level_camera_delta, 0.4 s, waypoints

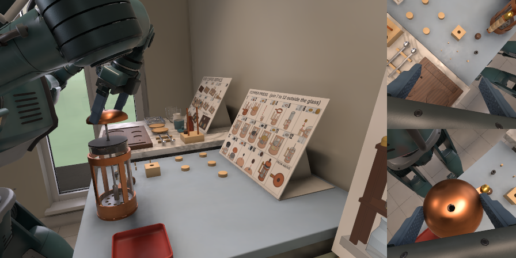R -221 99 608, -49 86 12, 22 -1 98, 92. L -295 57 979, 30 91 -28, -68 0 -73, 98. Base. Camera 367, -1 24 97, 100 6 0

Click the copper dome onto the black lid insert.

R494511501500500500494 L500500500 B500500500
